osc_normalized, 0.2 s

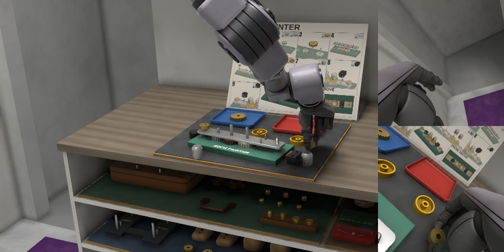R 318 -606 42, 0 1 -100, 94 -34 0, 19, tips 15 29 124, 22 64 126, 5 61 125, -12 43 56, -28 40 51. L 592 425 230, 0 0 -100, -100 0 0, 96, tips 15 12 123, 26 -105 124, 5 -106 125, -16 -106 122, -40 -102 103. Base. Camera -985 -478 599, 92 13 -36, 11 -99 -7

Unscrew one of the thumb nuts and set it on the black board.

[0.003, -0.001, -0.055, 0.005, -0.002, -0.031, 0.91, 0.000, 0.000, 0.000, 0.000, 0.000, 0.000, 0.000, 0.007, 0.003, 0.000, 0.000, 0.000, 0.000, 0.000, 0.000, 0.000, 0.000, 0.000, 0.000, 0.000, 0.000, -1.00, 0.000, 0.000, 0.000, 0.000, 0.000, 0.000, 0.000, 0.000, 0.000, 0.000, 0.000, 0.000, 0.000, 0.000, 0.000, 0.000, 0.000, 0.000]
